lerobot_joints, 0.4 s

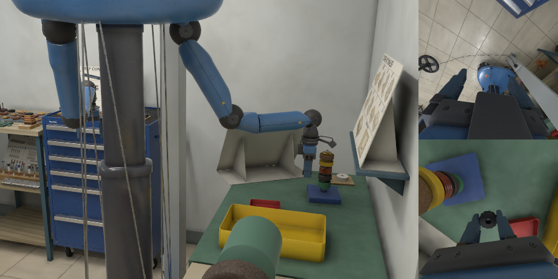R joints 92 23 72 0 -95 -164, 68 -709 955, 0 1 -100, -95 30 0, 36. L joints -2 15 93 0 -108 2, 523 199 1006, 0 0 -100, 0 -100 0, 94. Torso joints 845. Base. Camera -1531 -89 1568, 95 -13 -28, -13 -99 2
{"right_j1.pos": 91.5, "right_j2.pos": 23.0, "right_j3.pos": 71.6, "right_j4.pos": 0.2, "right_j5.pos": -95.1, "right_j6.pos": -164.2, "right_grip.pos": 39, "left_j1.pos": -2.1, "left_j2.pos": 14.9, "left_j3.pos": 92.7, "left_j4.pos": 0.0, "left_j5.pos": -107.7, "left_j6.pos": 2.1, "left_grip.pos": 100, "t1.pos": 845.0, "forward.pos": 0.0, "left.pos": 0.0, "turn_left.pos": 0.0}

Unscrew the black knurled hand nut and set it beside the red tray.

{"right_j1.pos": 94.6, "right_j2.pos": 17.5, "right_j3.pos": 65.4, "right_j4.pos": 0.2, "right_j5.pos": -82.9, "right_j6.pos": -165.1, "right_grip.pos": 30, "left_j1.pos": -2.1, "left_j2.pos": 15.0, "left_j3.pos": 92.7, "left_j4.pos": 0.0, "left_j5.pos": -107.6, "left_j6.pos": 2.1, "left_grip.pos": 100, "t1.pos": 845.0, "forward.pos": -0.1, "left.pos": 0.1, "turn_left.pos": 0.0}
